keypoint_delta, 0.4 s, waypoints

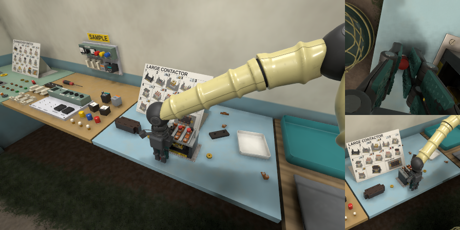R -47 552 431, 1 100 0, 42 -1 91, 13. Base. Camera 580, 0 60 80, 100 0 0

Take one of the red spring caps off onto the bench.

R500498500494500486507500515 B500500500
